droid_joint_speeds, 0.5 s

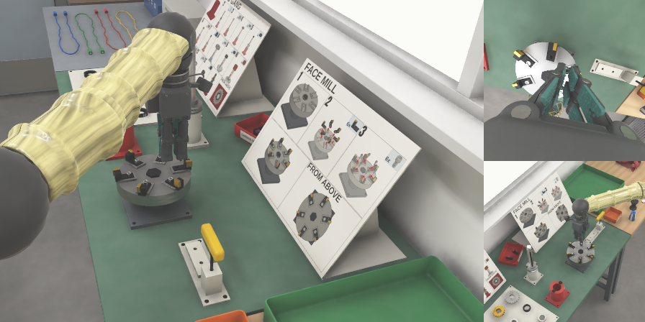R joints 112 29 79 86 109 91 58, 810 -67 160, 0 0 -100, -5 -100 0, 8. Torso joints 477. Camera 571 -915 700, 35 76 -54, 92 -39 5

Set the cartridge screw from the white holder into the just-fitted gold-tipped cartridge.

[-0.05, -0.10, -0.02, -0.02, -0.02, -0.08, 0.04, 1.00, 0.000]
